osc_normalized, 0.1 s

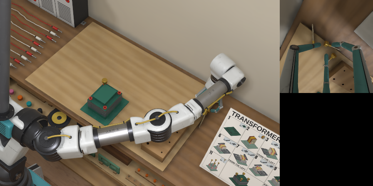R 733 -525 871, 4 1 -100, -99 -16 -4, 42, tips 0 -28 200, 24 13 199, -24 14 200. Base. Camera -334 -824 2343, 51 31 -80, 60 -80 6

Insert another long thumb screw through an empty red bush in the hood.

[0.001, -0.001, -0.004, 0.000, 0.000, 0.000, 0.52, 0.000, 0.000, 0.000, 0.000, 0.000, 0.000, 0.000, 0.000, 0.000, 0.000, 0.000, 0.000]
